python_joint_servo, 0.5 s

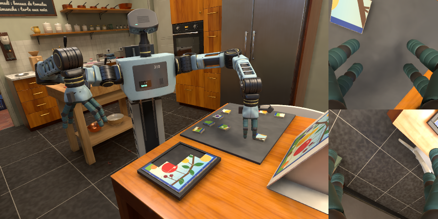R joints 125 69 -109 98 -75 102 144, 451 -361 261, 0 0 -100, 43 91 0, 112, tips 19 -66 131, 19 66 131, -19 66 131, -19 -66 131. L joints 101 53 -115 85 -83 73 -11, 532 319 71, 3 1 -100, 75 -66 2, 58, tips 19 37 131, 19 -37 131, -19 -37 131, -19 37 131. Torso joints 637. Base. Camera 1146 -302 526, -88 31 -36, 36 93 -9
right.servo_j([2.183, 1.197, -1.894, 1.712, -1.316, 1.788, 2.518])
right.gripper.move(0.112)
right.move_thumb(0.019, -0.066, 0.131)
right.move_index(0.019, 0.066, 0.131)
right.move_middle(-0.019, 0.066, 0.131)
right.move_ring(-0.019, -0.066, 0.131)
left.servo_j([1.763, 0.926, -2.005, 1.490, -1.451, 1.279, -0.190])
left.gripper.move(0.058)
left.move_thumb(0.019, 0.037, 0.131)
left.move_index(0.019, -0.037, 0.131)
left.move_middle(-0.019, -0.037, 0.131)
left.move_ring(-0.019, 0.037, 0.131)
torso.move(0.637)
base.move(0.000, 0.000, 0.000)

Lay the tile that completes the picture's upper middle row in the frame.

right.servo_j([2.184, 1.196, -1.894, 1.711, -1.316, 1.790, 2.518])
left.servo_j([1.741, 0.995, -2.025, 1.343, -1.400, 1.293, -0.796])
left.move_index(0.019, -0.038, 0.131)
left.move_middle(-0.019, -0.038, 0.131)
